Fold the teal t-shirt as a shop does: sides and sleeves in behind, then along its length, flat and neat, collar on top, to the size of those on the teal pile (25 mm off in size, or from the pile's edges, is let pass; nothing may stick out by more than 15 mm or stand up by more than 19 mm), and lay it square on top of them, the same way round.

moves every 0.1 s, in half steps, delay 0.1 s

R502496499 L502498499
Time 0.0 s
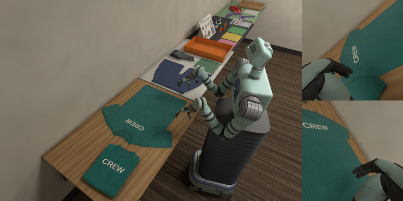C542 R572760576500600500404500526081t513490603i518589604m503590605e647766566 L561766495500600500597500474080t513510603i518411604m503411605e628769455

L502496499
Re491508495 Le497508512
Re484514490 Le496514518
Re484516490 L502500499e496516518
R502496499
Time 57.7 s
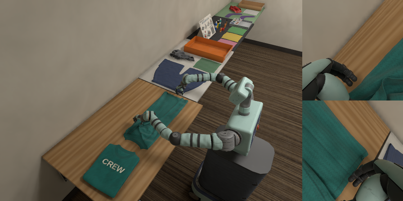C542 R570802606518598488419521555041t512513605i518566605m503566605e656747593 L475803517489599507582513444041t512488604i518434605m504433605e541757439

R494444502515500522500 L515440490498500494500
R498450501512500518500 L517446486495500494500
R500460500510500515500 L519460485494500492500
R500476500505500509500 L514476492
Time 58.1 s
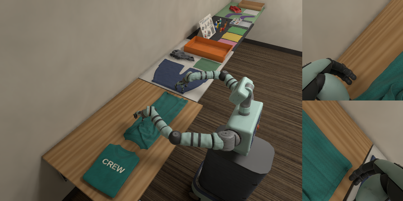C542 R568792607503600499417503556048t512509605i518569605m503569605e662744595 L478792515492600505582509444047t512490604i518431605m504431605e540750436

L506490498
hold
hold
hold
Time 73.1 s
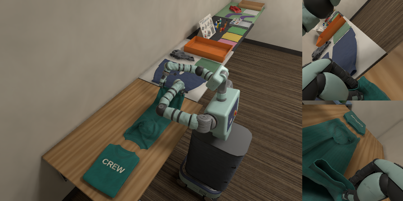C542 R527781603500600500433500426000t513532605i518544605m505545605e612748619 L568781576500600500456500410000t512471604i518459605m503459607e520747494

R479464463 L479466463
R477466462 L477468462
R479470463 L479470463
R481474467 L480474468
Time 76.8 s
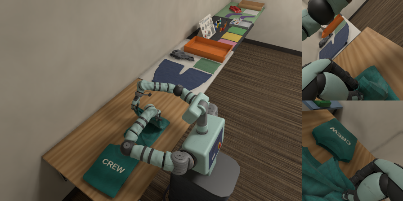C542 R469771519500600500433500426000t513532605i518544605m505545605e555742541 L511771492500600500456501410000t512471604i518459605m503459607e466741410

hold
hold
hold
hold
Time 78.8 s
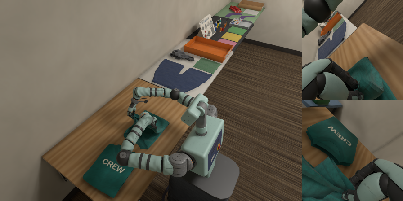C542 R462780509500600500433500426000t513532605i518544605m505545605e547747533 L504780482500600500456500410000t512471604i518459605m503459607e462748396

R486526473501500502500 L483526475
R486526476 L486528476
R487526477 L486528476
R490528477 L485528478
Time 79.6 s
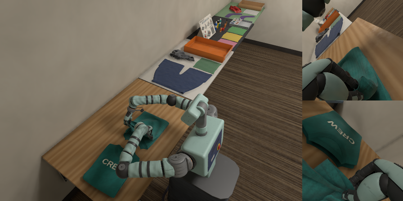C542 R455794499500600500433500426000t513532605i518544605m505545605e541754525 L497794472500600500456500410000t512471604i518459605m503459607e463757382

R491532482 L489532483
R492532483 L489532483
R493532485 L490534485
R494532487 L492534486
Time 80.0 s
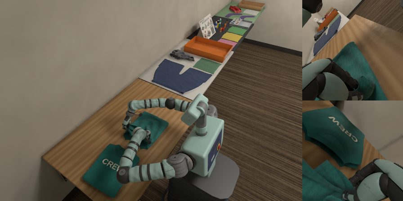C542 R452802495500600500433500426000t513532605i518544605m505545605e539758520 L494802468500600500456500410000t512471604i518459605m503459607e464762377

R496530488 L493530488
R497524490 L494524489
R498518491 L497518492
R501512494 L499512496
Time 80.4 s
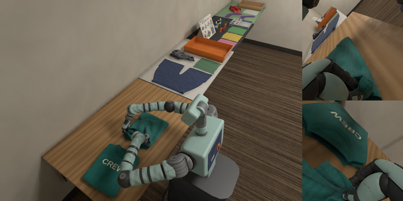C542 R450809493500600500433500426000t513532605i518544605m505545605e537760515 L491809465500600500456500410000t512471604i518459605m503459607e465765374

hold
L502498499
hold
hold
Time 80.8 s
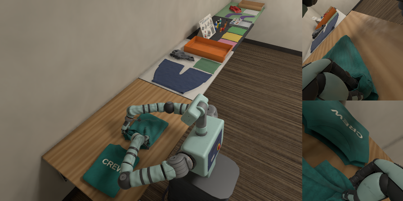C542 R450810492500600500433500426000t513532605i518544605m505545605e537761515 L491810465500600500456500410000t512471604i518459605m503459607e465765374

hold
hold
R506496501 L504496502
R508496501
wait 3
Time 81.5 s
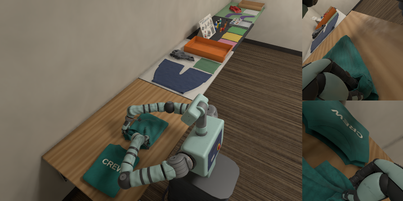C542 R451810493500600500433500426000t513532605i518544605m505545605e537761516 L491810465500600500456500410000t512471604i518459605m503459607e465765374

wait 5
R503498500t503527487i498483492m499492496 L502500499t504473488i498516492m502511493
R503500498t502516494i499492496m499496498 L499502496t502482494i499507496m501504496
R501500494t500498499i500506499m499506500 L497502492t501498499i500493500m501492498
R499500493t500499500i500503500m500502501 L497500490t500497500i500495500m501496498
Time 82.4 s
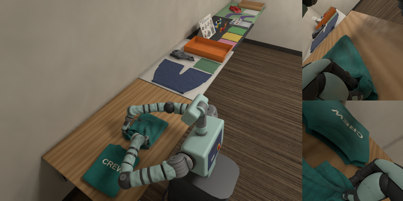C542 R451811492500600500433500426001t513532605i518545605m503545605e537761515 L491811465500600500456500410000t512470604i517458605m503457607e465765373

R498500491t500493500i500508500m500508501 L497500490t500504501i500491500m501491499
R498500488t500495500i500504500m500503500 L498500491t500503501i500494500m501494500
R498496491t500492500i500508500m500507500 L497498492t500508500i500491500m500491500
R498494491t500498500i500501500m500501500 L495494491t500502500i500498500m500499500
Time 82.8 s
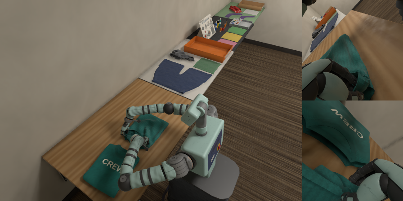C542 R449811490500600500433500426013t513527604i518552605m503552605e535761511 L490811463500600500456500410010t512472605i517449605m504448605e466765371

R500490490t500494500i500506500m500506500 L495490491t500506499i500495500m500495500
R500482490500502500500t500490500i500509500m500510500 L498484491t500510500i500491500m500491500
R497474490500504500500t500489500i500511500m500511500 L497476490t500512500i500489500m500489500
R498466488500506500500 L495466491
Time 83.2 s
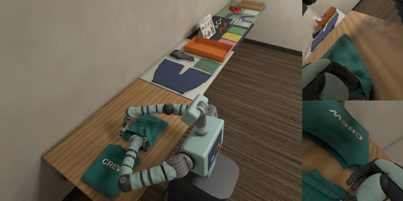C542 R448809488500600500432500427029t512518605i518560605m503561605e534759509 L488809460500600500456500410027t512480605i518441605m504440605e466763368

R504456486500510500500e501476514 L495456491
R510444487500512500500t500499500 L498448491
R517436489500514500500 L502438499
R522432493500516500500 L505432503
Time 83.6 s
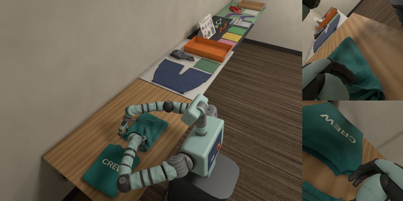C542 R448799485500600500427501432040t512513604i518566605m503566606e536753516 L487799458500600500456500410039t512487605i518435605m504435605e465755367

R527436499500516500500 L510434510
R528442506498514501500 L512442516
R525456509498510501500 L512456516
R519468508 L510470513
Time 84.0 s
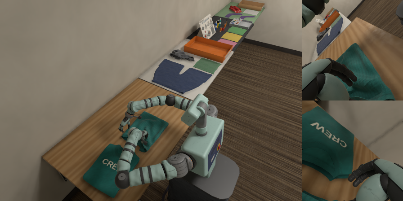C542 R453786485500600500419500441040t512513605i518566605m503566606e540746524 L488786461500600500456500410039t512487605i518435605m504435605e463749370

R511482504499502498500 L508484507
hold
R503498500 L503498500
hold
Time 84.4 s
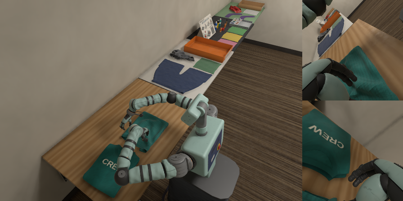C542 R454784486500600500418500442040t512513605i518566605m503566606e541745525 L489784462500600500456500410039t512487605i518435605m504435605e463748371

hold
hold
B501499505
B502495518
B505491535
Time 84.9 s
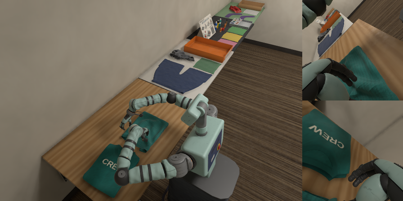C542 R454784485500600500419500441040t512513605i518566605m503566606e539745525 L489784461500600500457500410039t512487605i518435605m504435605e464748369

B507487550
B509485558
B509485559
B508486553
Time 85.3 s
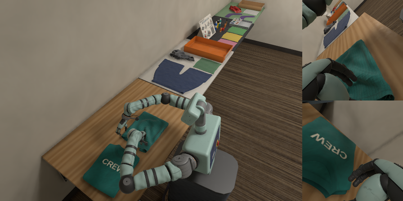C542 R446784470500600500429500429040t512513605i518566605m503566606e522745522 L484784452500600500472500404039t512487605i518435605m504435605e475748357

B506490540
B503494523
hold
hold
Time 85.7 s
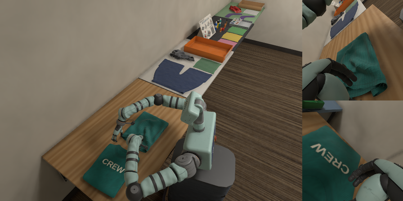C542 R442784460501600500437500423040t512513605i518566605m503566606e515745520 L482784446500600500482500402039t512487605i518435605m504435605e481748351

hold
hold
hold
R509500511 L509500511
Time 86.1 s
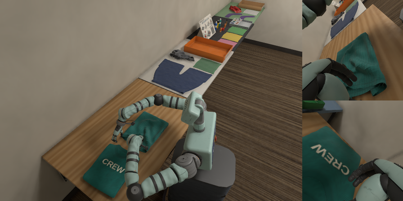C542 R442784460500600500437500423040t512513605i518566605m503566606e515745520 L482784446500600500481500402039t512487605i518435605m504435605e481748351

R516500523 L515502522498502501500m500499500
R523502538498500501500 L520502532498504501500
R529506549t500499500 L526504543498504501500i500499500
R536510561498500501500 L532508554498506501500
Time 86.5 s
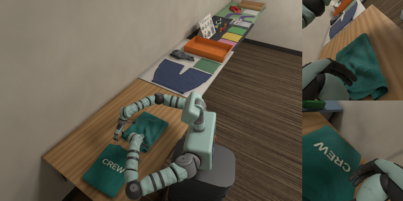C542 R445785465500600500437500423040t512513605i518566605m503566606e519747529 L485785451500600499480499402040t512487605i518435605m504434605e478749358

R540510570498500501500m500501500 L538512561498508501500t501501500
R543512576497500500500 L541512567498508501500
R545512579497500500500i500501500 L543512570498508501500
R545512579498500501500 L543512570498508501500
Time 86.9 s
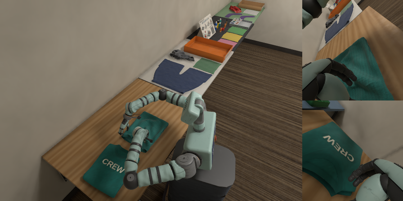C542 R455788483499600498436497423041t512513605i518566605m503566606e529750544 L494788467499600497473497404041t513488605i518434605m504434605e474751375

R547512578498498501500t500499500 L542512569498508501500i500499500m500499500
R545514579497500500500 L543512568498506501500
R545514579497500500500m500501500 L543514568500506503500t500501500
R547514578e559504542 L541514567500508503500
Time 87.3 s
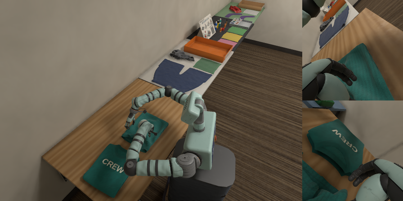C542 R463792499497600496436495423042t512512605i518567605m503567606e543753557 L502791480498600495469495405042t513488605i518433605m504433605e474753393

R544512578498500501500e561502538 L541512567498508501500i500499500m500499500
R544512578498500501500 L542512566498508501500
R545512576498500501500t500499500i500501500 L542512569500508500500
R543514576 L541514567500508500500
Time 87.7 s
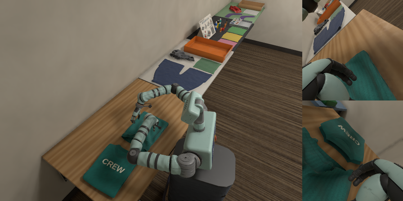C542 R473795517496600495437493423043t512512605i518567605m503567606e558754565 L511795496497600494463493407043t513488605i518433605m504433605e478754411

R543514576498500501500m500501500 L542512566500508503500t500501500
R544512575 L542512566500508503500
R544512575497500500500 L539512566500508500500i500499500m500499500
R541512574 L538512564500506500500
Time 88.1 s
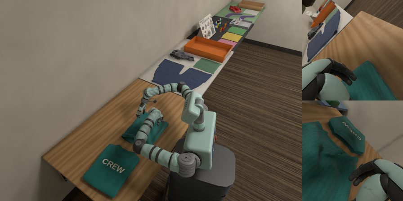C542 R482799534495600493437491423044t512511605i518567605m503568606e570754569 L520799512495600492457491410044t513489605i518433605m504432605e487756428

R539512569498500501500 L537510560501506502500
R534510559 L533508551501506502500
R530506548t500499500i500501500 L526506543500506500500t500501500e542490543
R522504534 L518504532e532480534
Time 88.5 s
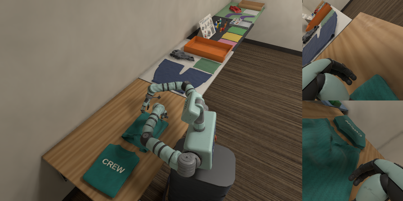C542 R490802549494599491437490423044t512511605i518567605m503568606e579753571 L528802524495599491453489413045t513489605i518432605m504432605e498755440

R516502523500500500500 L513502520501502502500e524486524
R509498511 L506498508
hold
R500498497 L500496497
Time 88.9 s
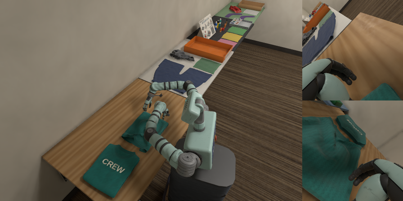C542 R493803554494599491437489423045t512510605i518568605m503568606e580753571 L530803529494599491451489413045t513490605i518432605m504432605e501753443

hold
hold
hold
R500496497 L502496496
R498496494 L501496494
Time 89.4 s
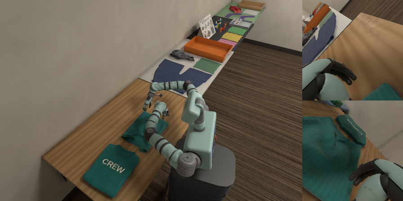C542 R493803554494599491437489423045t512510605i518568605m503568606e580753571 L530803529494599491451489413045t513490605i518432605m504432605e500753443

hold
hold
hold
R503502498 L502504496
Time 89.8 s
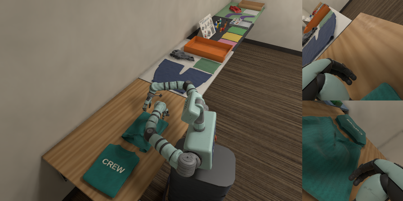C542 R492803553494599491437489423045t512510605i518568605m503568606e580754571 L529803529494599491451489413045t513490605i518432605m504432605e500753443

R502510496 L502510496e501500502
R502518496e493508498 L502518496e502494503
R503524498 L500524497e504494505
R502526496 L500526497e507496505
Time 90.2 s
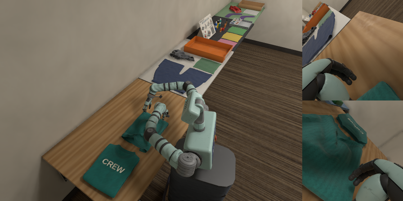C542 R493807553494599491437489423045t512510605i518568605m503568606e580755571 L529807528494599491452489413045t513490605i518432605m504432605e500752443

R502528496 L502528496e508498507
R502526496 L502526496e508500507
R502528496 L500528497e508510507
R500528497 L500526497
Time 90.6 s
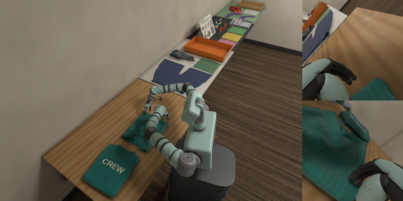C542 R493814553494599491437489423045t512510605i518568605m503568606e579759570 L529814528494599491452489413045t513490605i518432605m504432605e501752444

R502526499 L502526496
R503518498 L503520498
R503512495 L503512498
R502506496 L502506496
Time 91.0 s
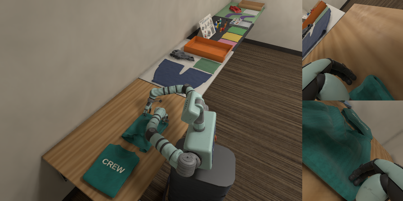C542 R493819553494599491437489423045t512510605i518568605m503568605e579761570 L530819528494599491452489413046t513490605i518432605m504432605e502755444

Ri499500500
Rm501501500
Ri500501500
hold
Lt501499500
Rt500501500i500499501 Lt501498500i500501500m500501500
R499502496t501508499i500495500m500498500 L499500496t501489499i500507500m500504500
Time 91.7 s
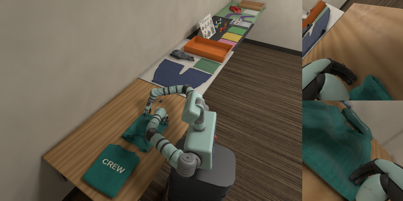C542 R493819553493599491437489423045t512510605i518568605m503569605e579762570 L530819528494599491452489413045t512490604i518432605m504432605e503755444

R498502494t501516498i500490499m500495500 L498500494t501496500i500504500
R498502494t502525494i499484497m500492499 L497500492t501494500i500503500m500502500
R499502496t500498501i500499500m500500501 L498500494t501487498i500507499m500504499
R499502496t499493502m500497501 L498500494t500497500i500503500m500504500
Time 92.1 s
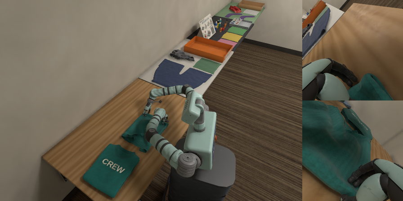C542 R492819552493599491437489423022t514527602i518560604m503563604e578762569 L529819527494599491452489413035t513484604i518438605m504436605e502755443

R499502496t500502500i500495499m500498500 L498500494t500501500i500504500m500504500
R501502494t502519494i500488497m500494499 L498500494m500504501
R499502493t503528489i499482495m500492498 L498500491t501494500i500503500m500501500
R498502494t502522491m500492499 L498500491t501483497i500510498m500504499
